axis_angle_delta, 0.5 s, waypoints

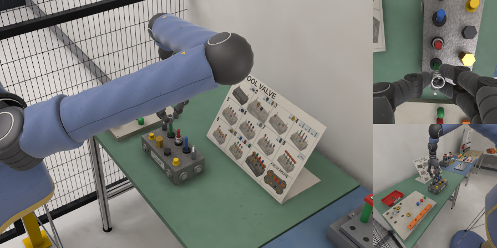R 636 -164 145, 0 0 -100, -99 12 0, 10, tips 0 -16 176, 15 15 178, -15 17 178. Base. Camera -191 -1191 1174, 51 59 -63, 75 -66 0

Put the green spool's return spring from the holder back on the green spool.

position: 0.1 0.0 -1.0; rotation: -0.44 -0.90 0.03 0.3; gripper: 0.0; thumb: 0.0 0.9 -0.3; index: 0.0 -0.6 -0.2; middle: 0.0 -0.7 -0.2
base: 0.0 0.0 0.0
